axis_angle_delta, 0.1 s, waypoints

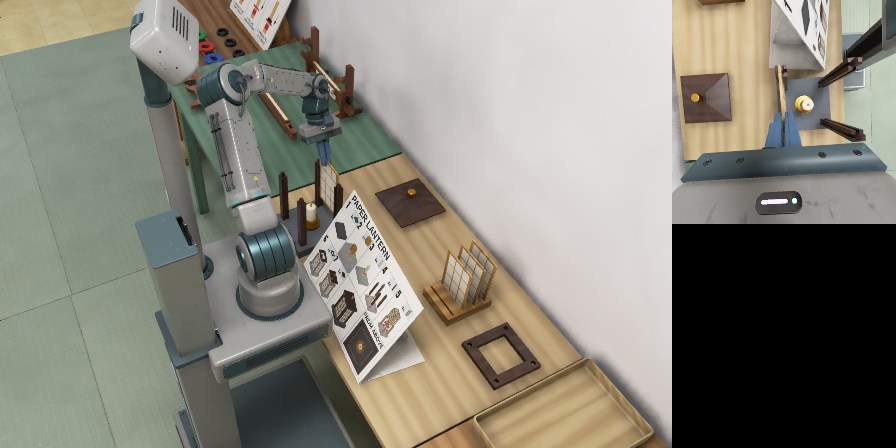R 386 348 248, 1 -38 -93, -100 -3 0, 3. Base. Camera -248 -878 1498, 32 59 -74, 89 -46 2

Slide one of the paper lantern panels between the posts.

position: 0.0 0.0 -4.3; rotation: 0.42 0.58 0.70 0.7; gripper: 0.0
base: 0.0 0.0 0.0
